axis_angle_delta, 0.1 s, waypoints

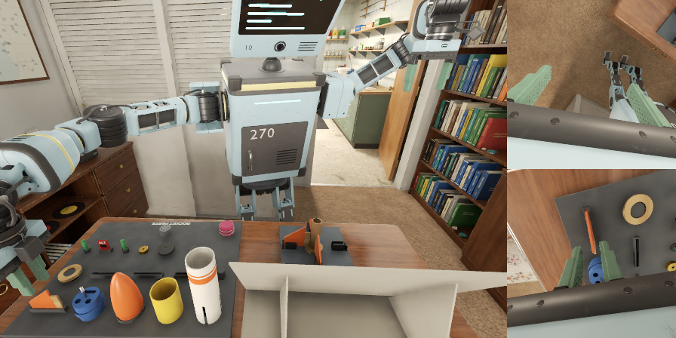R 488 -651 104, 0 0 -100, -97 24 0, 24. L 316 392 421, 0 0 -100, 0 -100 0, 110. Base. Camera 910 -275 521, -87 20 -45, 23 97 -2

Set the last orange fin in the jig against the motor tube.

right position: 0.0 0.1 -0.4; rotation: -0.46 0.01 0.89 0.9
left position: 0.0 0.0 0.0; rotation: -0.40 0.60 0.69 0.1
base: 0.0 0.0 0.0
